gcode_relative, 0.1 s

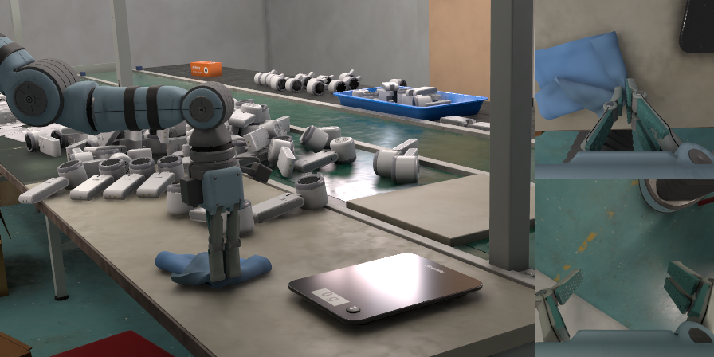R 430 -355 863, 0 0 -100, 0 100 0, 120. L 506 277 783, 2 -1 -100, 70 -71 2, 4. Camera 908 -738 1163, -30 93 -23, 95 29 -6

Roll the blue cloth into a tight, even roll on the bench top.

T1 G91 G1 X0.0 Y0.0 Z0.0 A0.0 B0.0 C0.0 S120.0
T2 G91 G1 X1.2 Y-1.5 Z-1.9 A0.1 B0.3 C0.0 S0.0
